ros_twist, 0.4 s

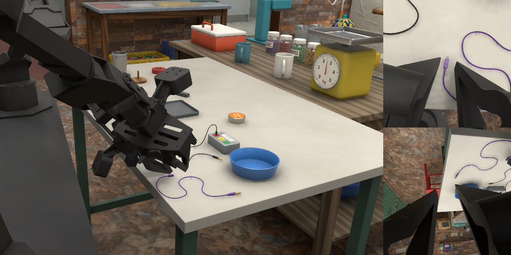R 332 -242 149, 59 24 -77, -45 89 -8, 22. L 376 -29 23, 64 1 -77, 1 -100 0, 18. Camera 102 -871 494, 34 86 -38, 93 -36 3

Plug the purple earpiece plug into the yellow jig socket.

right_twist: {linear: {x: 0.000, y: 0.000, z: 0.000}, angular: {x: 0.00, y: 0.00, z: 0.00}}
right_gripper: {position: 0.022}
left_twist: {linear: {x: 0.001, y: 0.000, z: -0.012}, angular: {x: 0.00, y: 0.01, z: -0.01}}
left_gripper: {position: 0.018}
